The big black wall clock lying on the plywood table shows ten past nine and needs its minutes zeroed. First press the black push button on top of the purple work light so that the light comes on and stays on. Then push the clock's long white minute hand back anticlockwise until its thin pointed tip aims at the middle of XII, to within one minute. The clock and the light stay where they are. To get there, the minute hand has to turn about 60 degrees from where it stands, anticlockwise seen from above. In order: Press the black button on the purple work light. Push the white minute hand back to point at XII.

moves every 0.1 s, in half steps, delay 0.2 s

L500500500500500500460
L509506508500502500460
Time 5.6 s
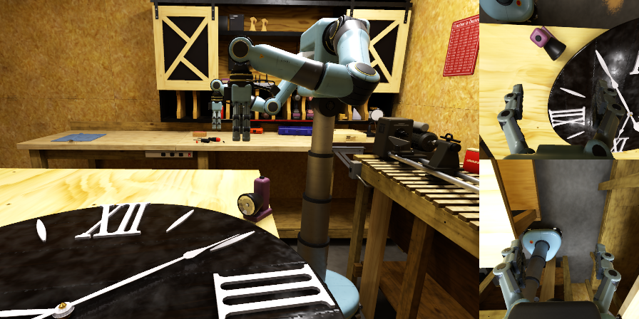C514 R471551632501600501500499600104e546520632 L500531443500600500500500400104e577494440

L520514515500504500460
R502498500 L532526525498508500460
L541534533498510498460
L549542538500512498460
L549546538500514498460
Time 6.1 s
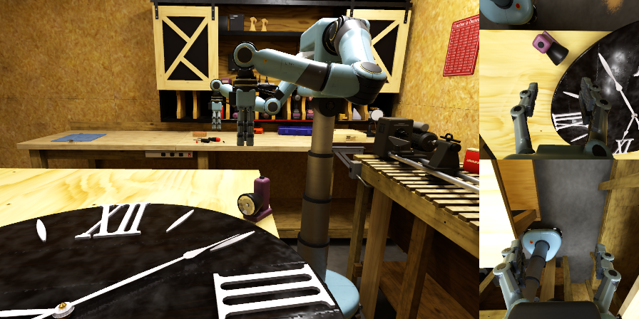C514 R471551632501600501500499600104e546520632 L506536448501600499495499400054e583494439

L545550536500514498460
L538550530502512500500
L527544521502508502500
L520534513502506502500
L511522508
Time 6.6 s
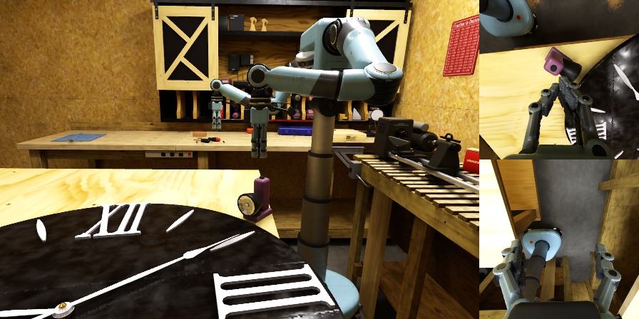C514 R471551632501600500500500600104e546520632 L516549456501600499485499401000e593494438

L506510503
hold
hold
L500502500
L502522500500502500500
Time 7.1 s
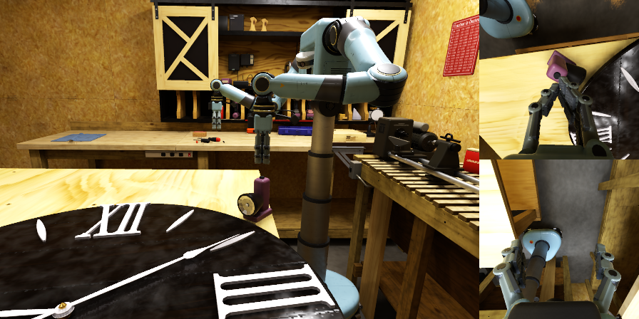C514 R471551632501600501500499600104e546520632 L517552457500600500484500401000e595494438

L502544500
L502550500
L502540502
L502528502
L500520500
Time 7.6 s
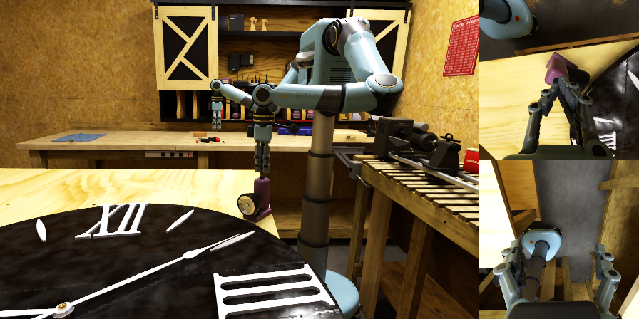C514 R471551632501600501500499600104e546520632 L518561457500600500483500402000e596502444

L500514500
L500510500
L500508500
hold
hold
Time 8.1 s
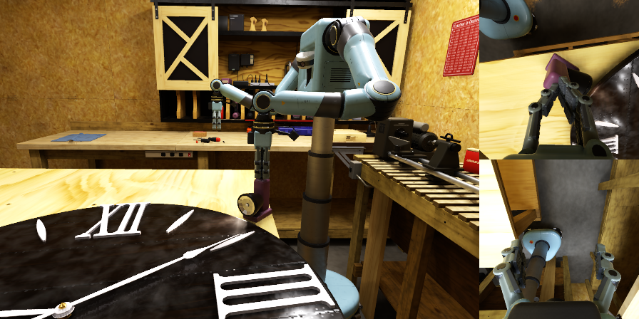C514 R471551632501600500500500600104e546520632 L518564457500600500483500402000e596505446

L500488500
L498470498500502500500
L491452480496510501500
L482444461490520500500
L471438439486528498500
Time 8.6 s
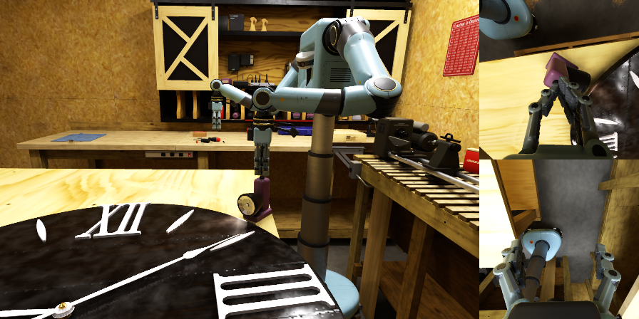C514 R471551632501600501500499600104e546520632 L517559456500600499480499402000e595500442

L466438424482532497500
L463440413482530499500
L462446409484528499500
L460450406484528499500
L458454406484528501500
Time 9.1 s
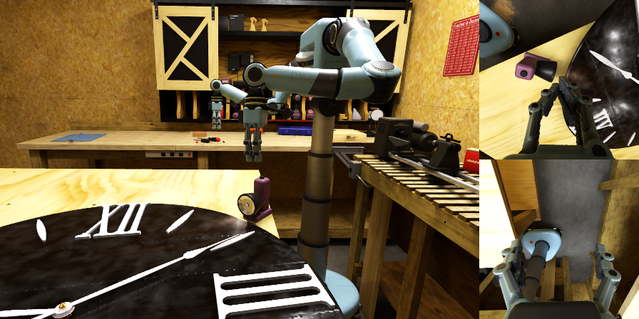C514 R471551632501600501500499600104e546520632 L508544436499599486455487411000e588491437

L456456406485530504500
L456460406487530504500
L457462404487530504500
L455466404487528504500
L453468401487528506500
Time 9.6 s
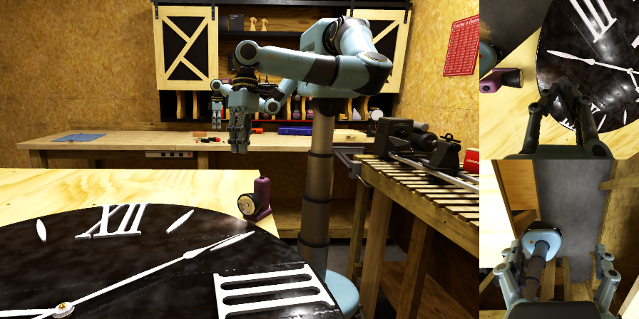C514 R471551632501600501500499600104e546520632 L497533411492597476434477428000e580487436

L451470403487530508500
L453472401484530510500
L455474402482530509500
L457478402480530509500
L458478406479528507500
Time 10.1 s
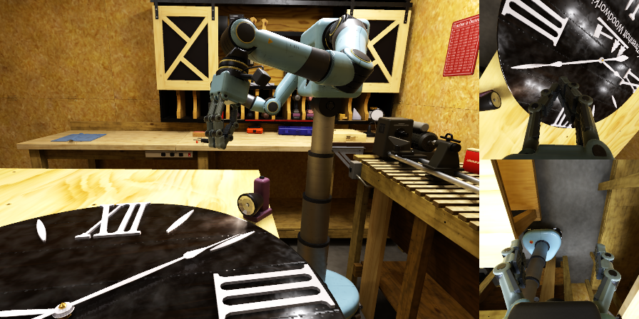C514 R471551632500600501500499600104e546520632 L485526386479593470420466450000e567485438

L466484424481526505500
L473488443483520503500
L485494469488512502500
hold
hold
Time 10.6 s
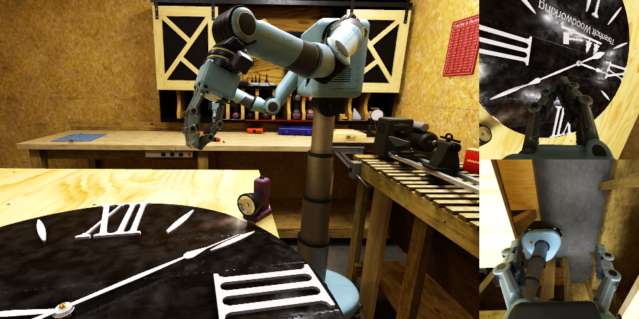C514 R471551632501600501500499600104e546520632 L478522368470588463413459472000e555479441

hold
L500500500
R500506500 L500506500
R500516500e500514500 L502514500e502516498
R502526500e500528500 L502526500e502530498
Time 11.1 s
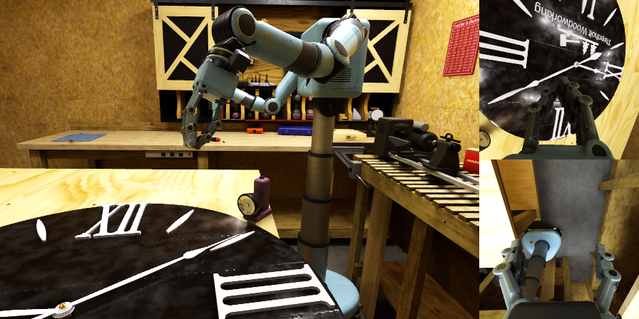C514 R471551632501600501500499600104e546520632 L477522368469587462414458473000e555479441

R502536500e500540500 L502536500e502540498
R500542500e500542500 L500542500e500544500
R500554500e502546500 L500552500e500548500
R500554500e504548501 L500554502e500548502
R502548500e502546500 L500548502e500546500
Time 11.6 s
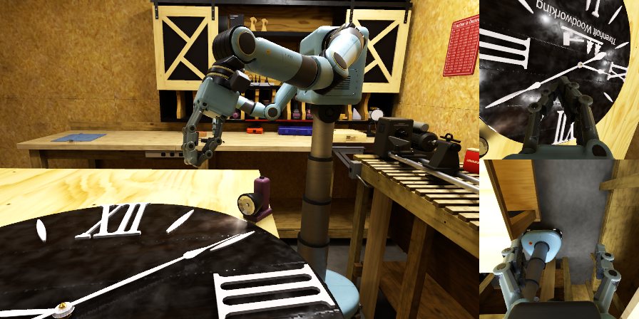C514 R471561632501600501500499600104e546530632 L478532368469587462414458473000e556489441

R500542500e500544500 L500542500e502544500
R500542502e500544500 L502542500e502544498
R500544502e500544500 L502544500e502544498
R502542500e500544500 L500542500e500544500
R502544500e502546500 L500542500e500544500
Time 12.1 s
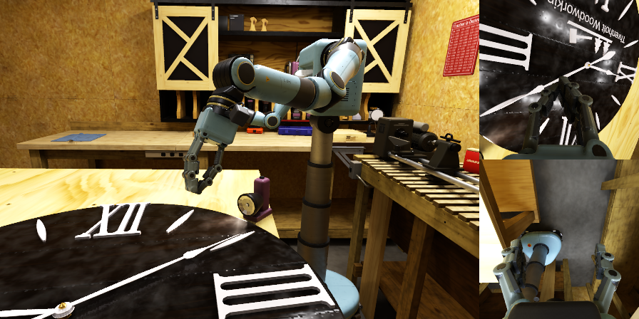C514 R471574632501600501500499600104e546541632 L478545368469587462414458473000e556501441

R500544500e500546500 L500544500e500544500
R500544500e500544500 L502542500e502544498
R500542500e500544500 L500540500e502544498
R502544500e500546500 L502542500e502544498
R502546500e500546500 L500542500e502546498
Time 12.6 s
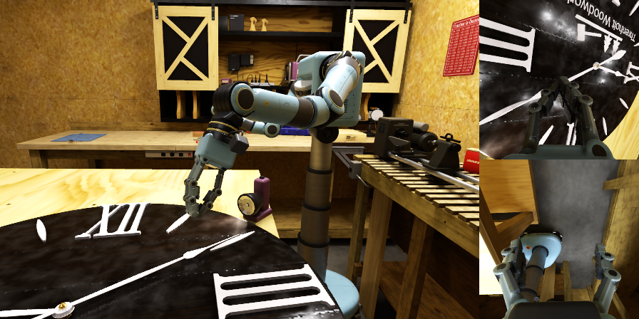C514 R471585632501600501500499600104e546553632 L478556368469587462414458473000e556512441

R502548500e500546500 L500544500e502546498
R502546500e500546500 L500542500e500544498
R502548500500500498500e500544500 L502542500e502544498
R502546500e498544500 L502540500e502544498
R502548500e500546500 L502542500e502546498
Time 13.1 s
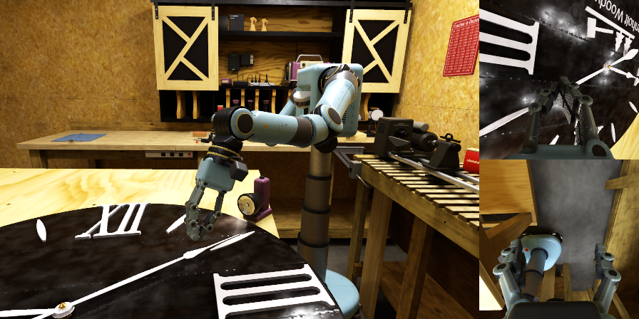C514 R471597632501600501500499600104e546565632 L478568368469587462414458473000e556524441

R502544500e500546500 L500540500e502544498
R502538500e498544502 L500532500e503542496
R502524500e496534501 L500520502e503532496
R502512500
hold
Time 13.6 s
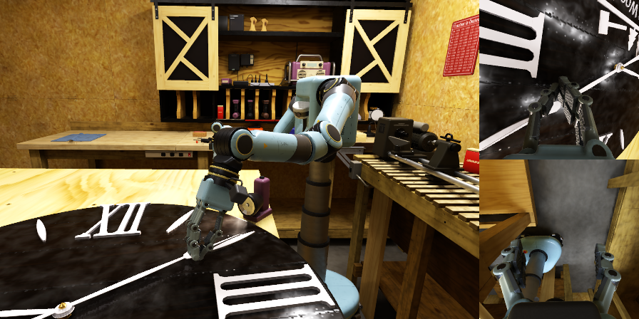C514 R471608632502600501500499600104e546576632 L478577368469587462414458473000e556535440

L502500500
hold
L500502500
hold
L500510502
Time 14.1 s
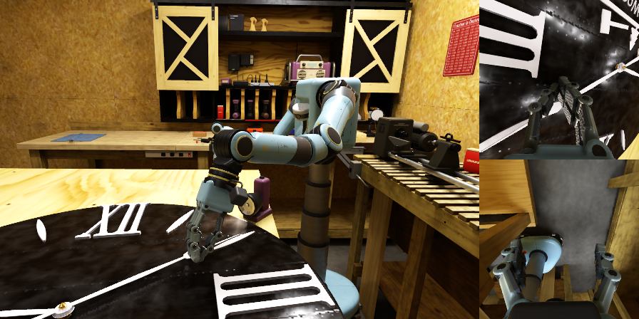C514 R471608632502600501500499600104e546576632 L478577368469587462414458473000e556535440

L497524504500502500500
L491530517500504500500
L483524532500504500500
L472512548500508500500
L460504558502512498500
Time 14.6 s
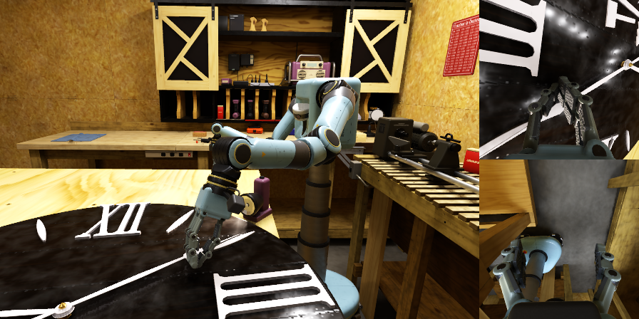C514 R471608632502600501500499600104e546576632 L475582371469587463413458474000e556538441

L447502564502514498500
L437500565500514500500
L431498562500514500500
L428498557500514502500
L423498550497514504500
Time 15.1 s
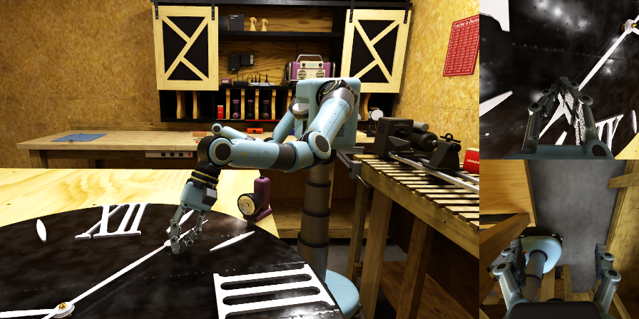C514 R471608632502600501500499600104e546576631 L461583387465588467410459484000e548541448

L420500544495514505500
L417498535490512513500
L417496527485510520500
L424496518482508523500
L433496512482508525500
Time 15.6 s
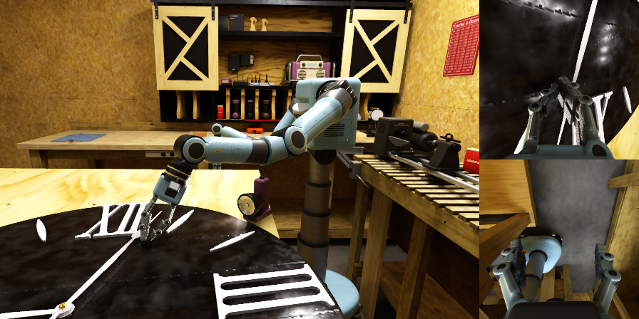C514 R471608632502600501500499600104e546576631 L440582397455582466413451497000e534537458

L449498504482506525500
L461498502486504522500
L470498497489502518500
L474498498492502513500
L488494498495502507500
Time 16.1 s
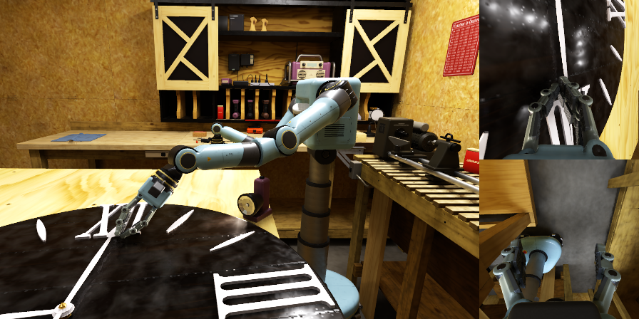C514 R471608632502600501500499600104e546576632 L427582399439567459424436509000e531538463

L506484499497500504500
L518464499
L518440499
L512446500
L506474501
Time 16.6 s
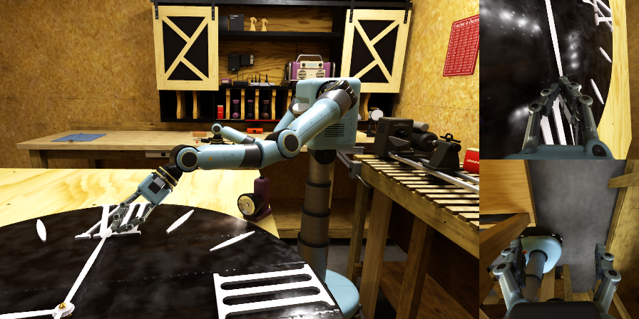C514 R471608632502600501500499600104e546576632 L428575399436564457426434511000e534541461

hold
hold
hold
hold
L502498500
L502496498
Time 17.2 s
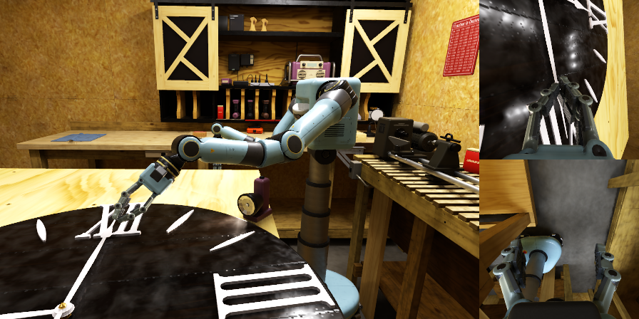C514 R471608632502600501500499600104e546576632 L428572399436564457426434511000e535542460

hold
hold
hold
L502482500500500500540
L504462503500500500540
L506442503500500500540
